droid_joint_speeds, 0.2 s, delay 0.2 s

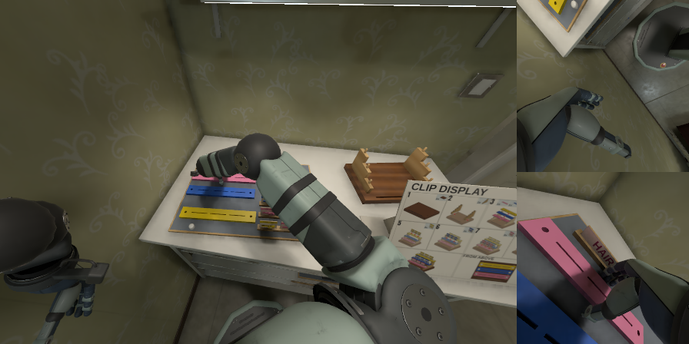R joints 111 -12 19 65 39 -10 25, 652 -115 24, 1 0 -100, 87 -49 1, 60, tips 12 3 105, 17 75 105, 4 76 105, -10 76 102. L joints 162 23 41 133 70 -51 -31, 265 250 226, -71 44 -55, -62 0 79, 81, tips 13 10 103, 18 -89 104, 3 -90 105, -11 -90 102. Torso joints 715. Base. Head -26 47. Camera 127 -34 607, 61 -30 -73, -43 -90 0

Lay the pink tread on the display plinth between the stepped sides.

[0.00, 0.00, 0.00, 0.00, 0.00, 0.00, 0.00, 0.53, 0.005, 0.033, 0.000, 0.003, -0.025, 0.000, -0.002, -0.017, 0.003, 0.000, 0.000, 0.000, 0.00, 0.00, 0.00, 0.00, 0.00, 0.00, 0.00, 0.00, 0.000, 0.000, 0.000, 0.000, 0.000, 0.000, 0.000, 0.000, 0.000, 0.000, 0.000, 0.000, 0.000, 0.000, 0.000, 0.00, 0.00, 0.00]
